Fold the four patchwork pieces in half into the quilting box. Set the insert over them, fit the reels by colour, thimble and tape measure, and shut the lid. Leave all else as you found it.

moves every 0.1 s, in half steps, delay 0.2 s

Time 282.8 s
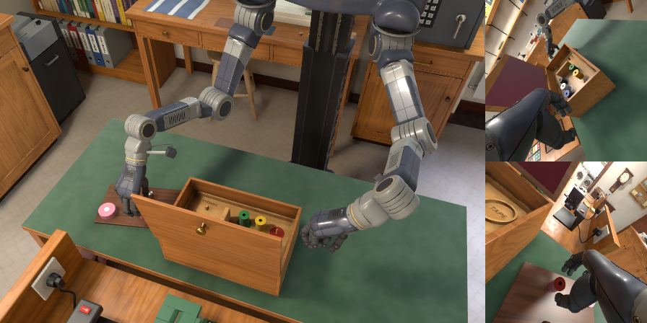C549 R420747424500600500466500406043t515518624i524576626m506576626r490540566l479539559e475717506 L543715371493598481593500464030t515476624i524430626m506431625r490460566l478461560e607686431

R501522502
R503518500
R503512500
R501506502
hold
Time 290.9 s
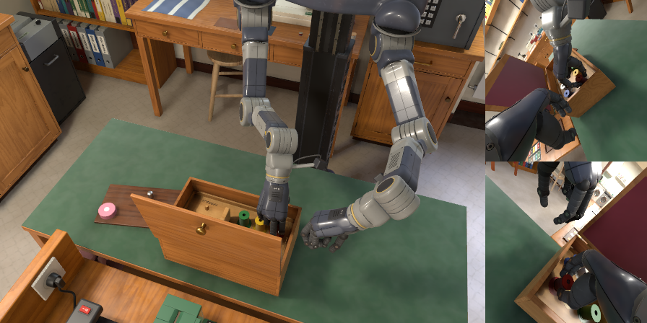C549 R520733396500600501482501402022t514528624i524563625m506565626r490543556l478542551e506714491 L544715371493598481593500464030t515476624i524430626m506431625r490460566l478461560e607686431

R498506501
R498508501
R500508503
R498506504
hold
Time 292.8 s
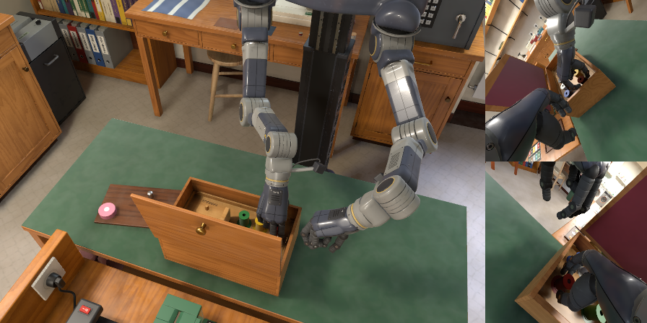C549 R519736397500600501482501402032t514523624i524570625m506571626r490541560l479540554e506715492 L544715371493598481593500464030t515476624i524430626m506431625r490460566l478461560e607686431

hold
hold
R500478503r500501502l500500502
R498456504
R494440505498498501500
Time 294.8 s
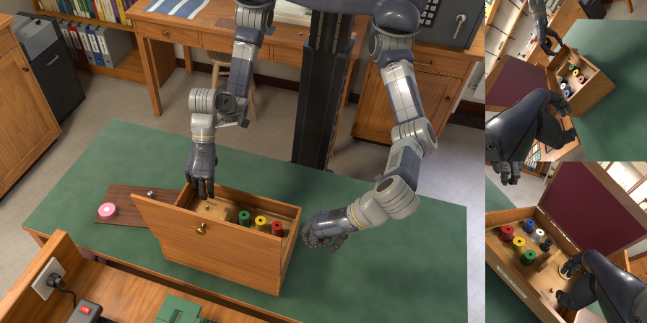C549 R472718419500600500489500401033t515523624i524571625m506571625r490540566l479539560e488719500 L544715371493598481593500464030t515476624i524430626m506431625r490460566l478461560e607686431

R423500535501496502500
R426500536500496500500
R430506535500496500500
R433514535500496500500
R437530537500494500500
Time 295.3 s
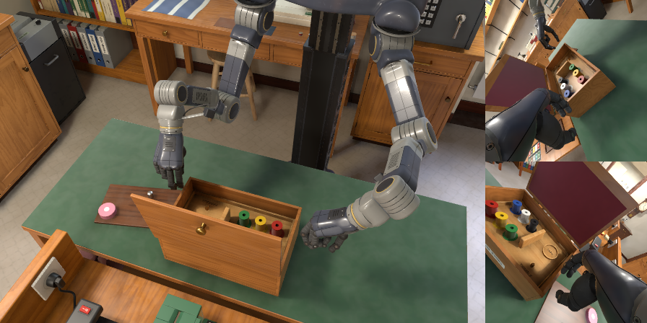C549 R450719429500600500492500400033t515523624i524571625m506571625r490540566l479539560e480718503 L544715371493598481593500464030t515476624i524430626m506431625r490460566l478461560e607686431

R440548537500494500500
R445562536498494501500
R448568534498494501500
R451570529500494500500
R456568522500496500500
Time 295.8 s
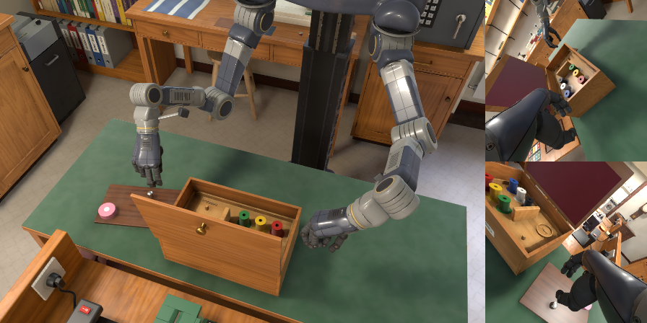C549 R433729438500600500498500400033t515523624i524571625m506571625r490540566l479539560e475720509 L543715371493598481593500464030t515476624i524430626m506431625r490460566l478461560e607686431

R467558513
R481542505500498500500
R491520502
hold
R501498502
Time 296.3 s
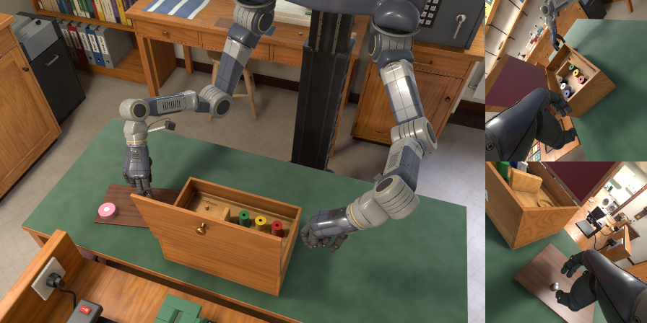C549 R422747442501600500502500400033t515523624i524571625m506571625r490540566l479539560e474721514 L543715371493598481593500464030t515476624i524430626m506431625r490460566l478461560e607686431

hold
hold
hold
R503498500
R504498499
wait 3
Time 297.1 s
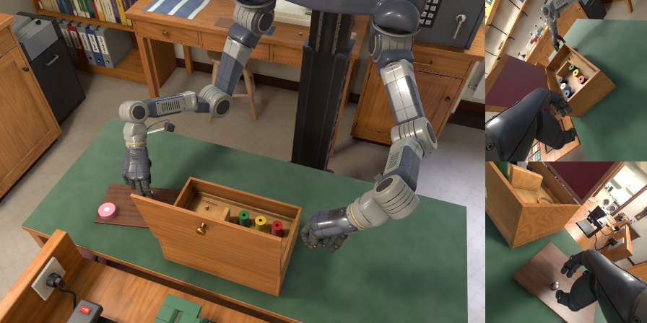C549 R422747442500600500502500400033t515523624i524571625m506571625r490540566l479539560e474722514 L543715371493598481593500464030t515476624i524430626m506431625r490460566l478461560e607686431

R500504503t500501500i500499500m500499500
R501510502t500506499i499497499m500497499r500500499l500501499
R502516503t500501500i500499500m500499500r500500501l501500500
R502518503t500506499i499497499m500497499r500500499l500500499
R502520503t500499500i500501500m500500501r500500501l500500501
R502520503t500505500i500498500m500497500r500500499l500500499
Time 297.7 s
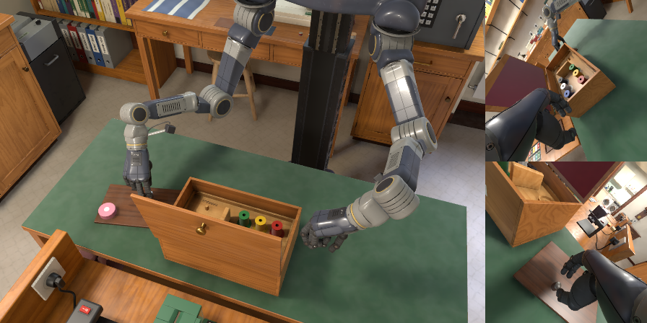C549 R423749442500600500502500400027t515527624i523569625m506569625r490540565l479539559e475722514 L543715371493598481593500464030t515476624i524430626m506431625r490460566l478461560e607686431

R501520504t500497501i500500501m500500501r500500501l500500501
R501520504500500503500t500502500i500499500m500499499r499500500l501500500
R502516503t500496500m500501500r500500501l500500501
R503510500t500498500
R501506502i500501501
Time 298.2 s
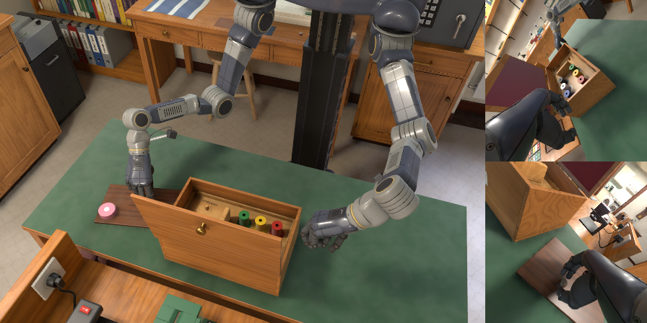C549 R423755443500600500502500400025t515528624i523568625m506568625r490540566l479539559e476724516 L543715371493598481593500464030t515476624i524430626m506431625r490460566l478461560e607686431

hold
hold
hold
Rt500503500i500495499m500497500
Rt500504500i500494499m500496500
Rm500496500
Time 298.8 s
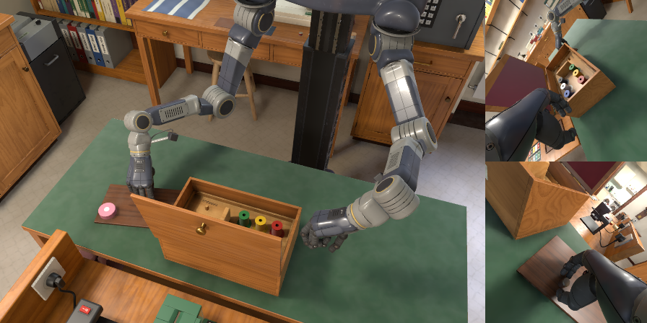C549 R423756442499600500502500400028t515526624i523568626m506568625r490540566l478539560e477724516 L543715371493598481593500464030t515476624i524430626m506431625r490460566l478461560e607686431

R501498502t500503500i500496500m500496500
Rt500503500i500497500m500496500
Ri500497500m500496500
Rt500503500i500496500m500496500
Rt500503500m500496500
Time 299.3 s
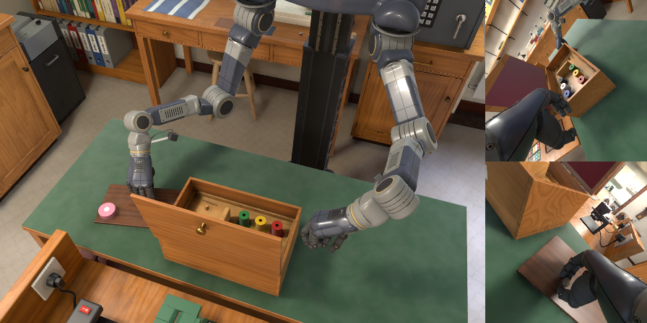C549 R423756442499600500502500400016t515531624i523561625m506562625r490540566l478539560e477724516 L543715371493598481593500464030t515476624i524430626m506431625r490460566l478461560e607686431

Rt500499500i500496500m500501500
Rt500502500i500500499m500499500
Rt500507498i499498499m500497498r500500498l501500498
Rt501511497i499498499m500495498r500500497l501500497
Rt500507498m500496499
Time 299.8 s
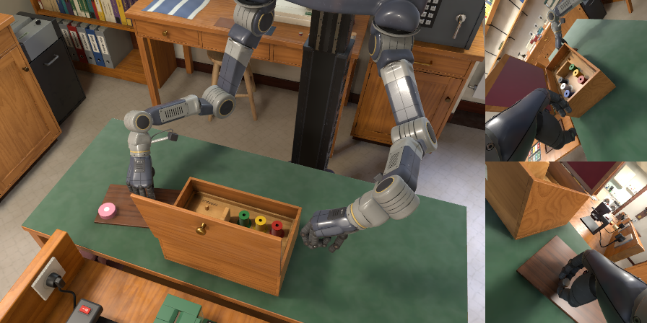C549 R423756442499600500502500400013t515531624i524557625m506560625r490540566l478539560e477724516 L543715371493598481593500464030t515476624i524430626m506431625r490460566l478461560e607686431

Rt500507498i500497499r500500497l501500497
Rm500496498r500500497
Rr500500497l500500498
Rr500500497l500500498
hold
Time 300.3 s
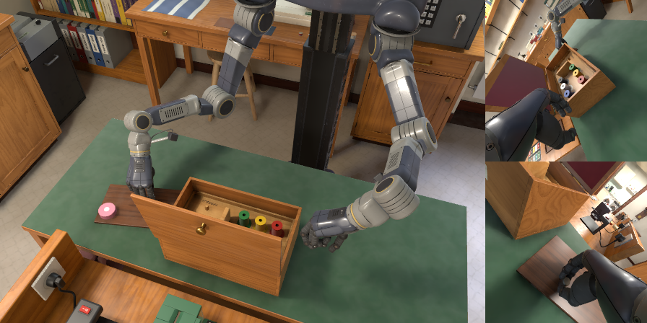C549 R423756442499600500502500400010t516533624i524558625m506560626r491540562l479539556e477724516 L543715371493598481593500464030t515476624i524430626m506431625r490460566l478461560e607686431

Rr500501497l500501498
hold
hold
R501482502r499501499l500501499
R501464502
R501446502
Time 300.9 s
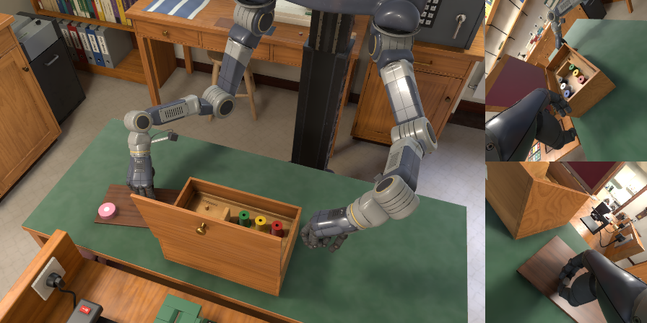C549 R423756442499600500502500400010t516533624i524558625m507560625r491541558l479540553e477724516 L543715371493598481593500464030t515476624i524430626m506431625r490460566l478461560e607686431

R501432502500498500500r500501499l500501499
R508424497499490498500
R515424493499484498500
R526424487502480499500
R538426483502480499500
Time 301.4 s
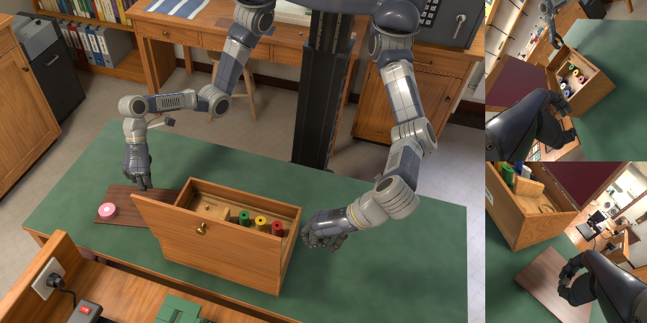C549 R424738442500600499508499400010t516533624i524558625m507560625r490542556l478542551e472719512 L543715371493598481593500464030t515476624i524430626m506431625r490460566l478461560e607686431

R542436479500480500500
R545448477500480500500
R549462474499478498500
R551476475499478498500
R558484470500478500500
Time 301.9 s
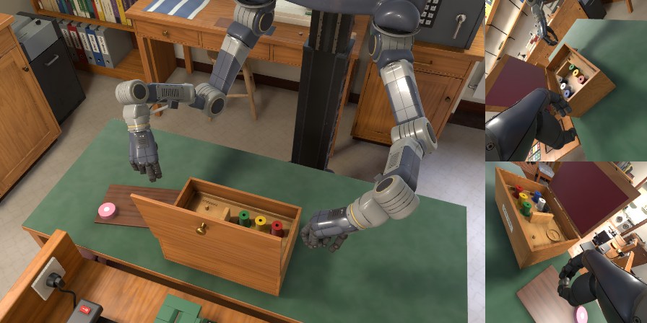C549 R435722435500600500527500404010t516533624i524558625m507560625r490542556l478542551e469713505 L544715371493598481593500464030t515476624i524430626m506431625r490460566l478461560e607686431

R564486467502480499500
R567490465500478500500
R570494465499478498500
R569496468499480498500
R568500469500480500500
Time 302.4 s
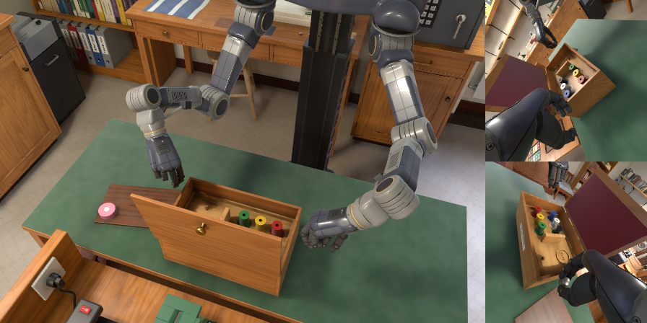C549 R453719426500600500546500411010t516533624i524558625m507560625r490542556l478542551e473711499 L544715371493598481593500464030t515476624i524430626m506431625r490460566l478461560e607686431

R566516471498480501500
R563532473498484501500
R543548484500490500500
R521554494500494500500
R506552501499496498500
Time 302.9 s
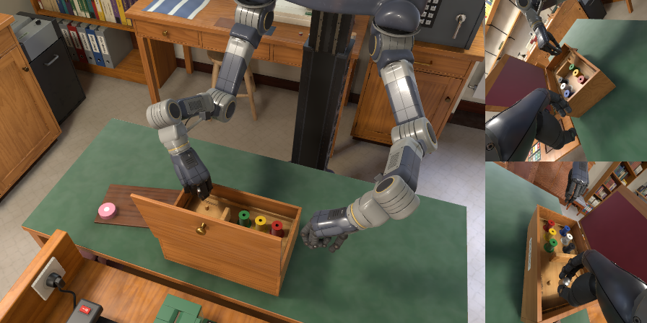C549 R468724419500600500559500419010t516533624i524558625m507560625r490542556l478542551e478711497 L544715371493598481593500464030t515476624i524430626m506431625r490460566l478461560e607686431

R501542502
R500522503
R500506503498500501500
hold
hold
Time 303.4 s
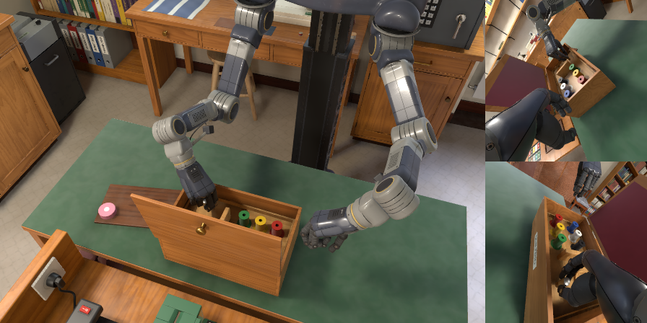C549 R470735418500600500561499421010t516533624i524558625m507560625r490542556l478542551e481715499 L543715371493598481593500464030t515476624i524430626m506431625r490460566l478461560e607686431

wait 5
R501500504
hold
R502502503
R501502502
R501504502
R500504503
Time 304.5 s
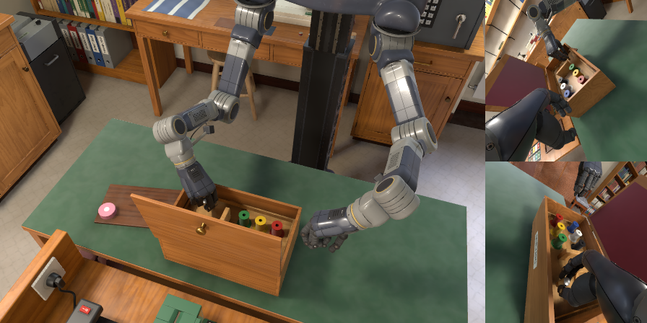C549 R470735418500600499561499421010t516533624i524558625m507560625r490542556l478542551e481716500 L544715371493598481593500464030t515476624i524430626m506431625r490460566l478461560e607686431

R501504504
R501504502
R501506502
R501506502
R500506503
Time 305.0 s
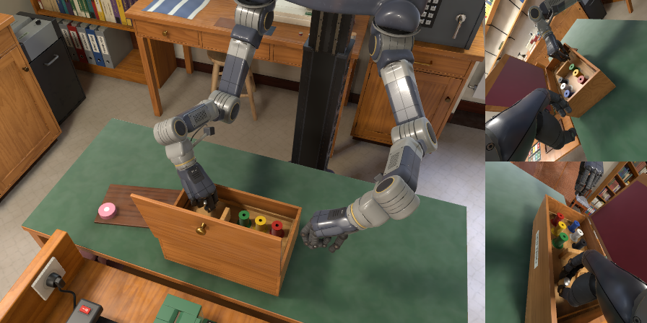C549 R470737418500600499561499421010t516533624i524558625m507560625r490542556l478542551e481716500 L544715371493598481593500464030t515476624i524430626m506431625r490460566l478461560e607686431

R500504503
R500504503
R500504503
R501506502
R501506502
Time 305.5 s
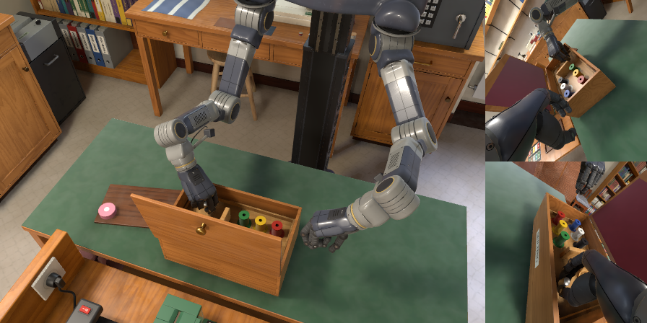C549 R470738418500600499561499421010t516533624i524558625m507560625r490542556l478542551e481717501 L544715371493598481593500464030t515476624i524430626m506431625r490460566l478461560e607686431

R500504503
R500504503
hold
R500498503
Rt501508498m499495499r500501499
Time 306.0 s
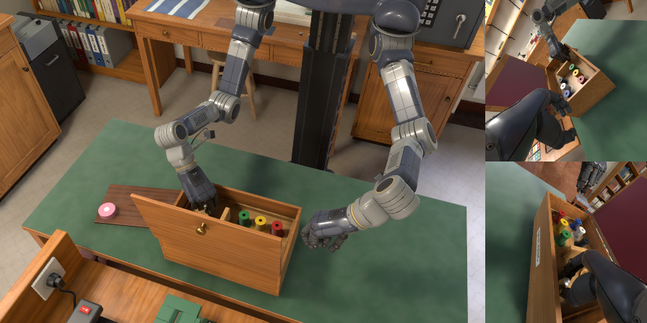C549 R470740418500600499561499421010t516533624i524558625m507559625r490542556l478542551e481717501 L544715371493598481593500464030t515476624i524430626m506431625r490460566l478461560e607686431

hold
Ri499497499
Rt500508498
R501500502
hold
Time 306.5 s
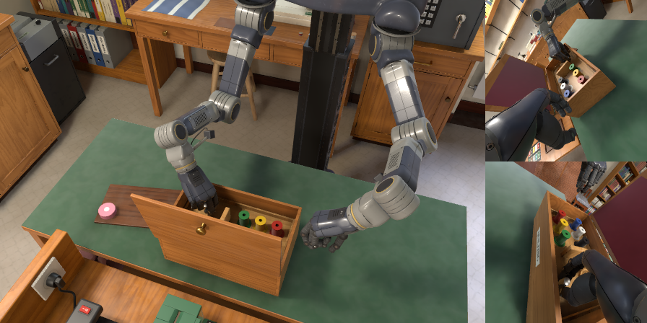C549 R470739418500600499561499421010t516534624i524558625m506559625r490543556l478542551e481717501 L544715371493598481593500464030t515476624i524430626m506431625r490460566l478461560e607686431

Rt500504499i500499500m500498499
Rt500500499i500501500m500501500
Rt500498500i500502500m500502500
Rt500497500i500503500m500503500
Rt500496500i500504500m500504500
Rt500496500m500504500
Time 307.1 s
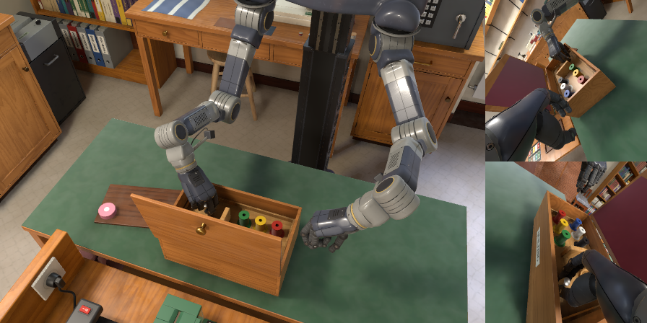C549 R470740418500600499561499421013t516532624i524559625m506560625r490543556l478542551e481717501 L544715371493598481593500464030t515476624i524430626m506431625r490460566l478461560e607686431

Rt500496500
Ri500501500
hold
hold
R500496503
R501482504t500501500
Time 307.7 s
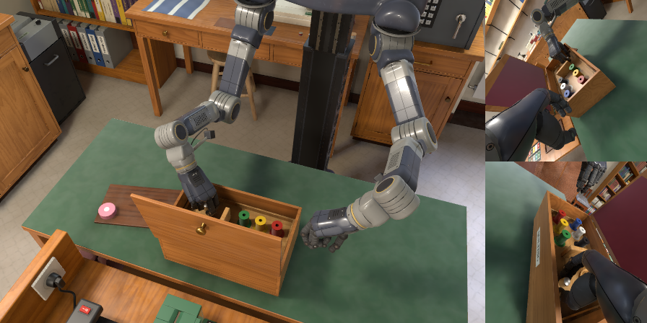C549 R470740418500600499561499421021t516528624i524563625m506565625r490543556l478542551e481717501 L544715371493598481593500464030t515476624i524430626m506431625r490460566l478461560e607686431

R500462503i500501500m500501500r500499502l500499502
R497442502500504500500i500502500r500499504l501498503
R492428503502508499500t499500501r500497505l501498506
R480428503502514499500r500499506
R468440505501518502500l500500503
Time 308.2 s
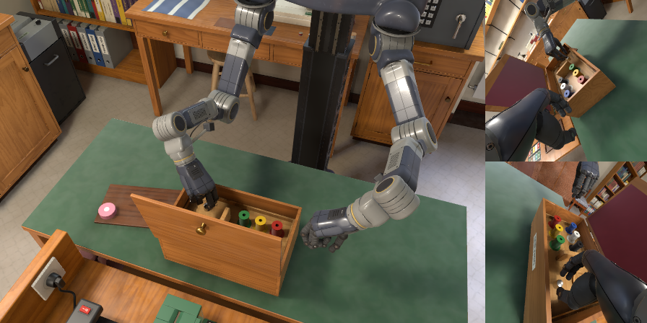C549 R469730418500600499560499420022t516529624i524564625m506565625r490542559l478540553e480715499 L544715371493598481593500464030t515476624i524430626m506431625r490460566l478461560e607686431

R475464504501514502500m501500500r500501503l500500502
Rr500500502l500500502
R500498503r500500502
hold
Rt500496500i500504501m500504500r500500501
R501500502499502498500t500488500i500513501m500512500
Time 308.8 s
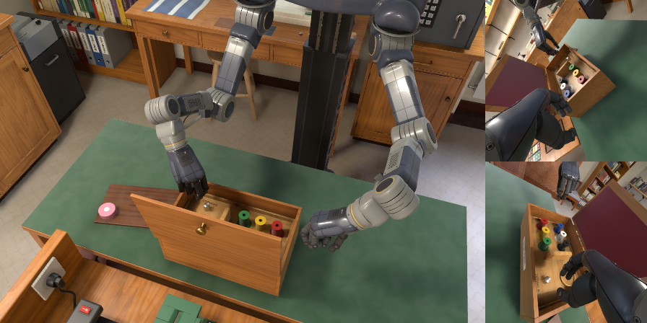C549 R464720419500600500551501414022t515528625i524565625m507566625r490541565l479540559e477710496 L544715371493598481593500464030t515476624i524430626m506431625r490460566l478461560e607686431

R497500502499506498500t500480500i500520500m500520500
R477500506498518501500t500482500i500518500m500517500
R453498512500528503500
R431500516498532501500
R415502519498534501500
